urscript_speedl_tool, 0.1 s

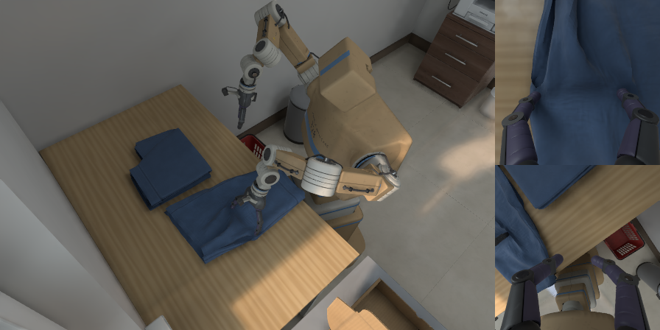R 14 976 941, -14 99 -10, 1 11 99, 44, tips 0 -31 146, 0 30 147. L 40 1139 599, -28 93 -25, -63 1 77, 121, tips 0 71 145, 0 -67 146. Base. Camera 1157, 4 80 60, 100 -4 0

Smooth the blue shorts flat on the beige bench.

speedl(in_tool([0.000, 0.000, 0.000, 0.00, 0.00, 0.00]), a=5) # right
rq_move(165) # right
set_thumb([0.000, 0.000, 0.000]) # right
set_index([0.000, 0.000, 0.000]) # right
speedl(in_tool([0.000, 0.011, 0.000, 0.00, 0.00, 0.00]), a=5) # left
rq_move(0) # left
set_thumb([0.000, 0.000, 0.000]) # left
set_index([0.000, 0.000, 0.000]) # left
set_base([0.000, 0.000, 0.00])
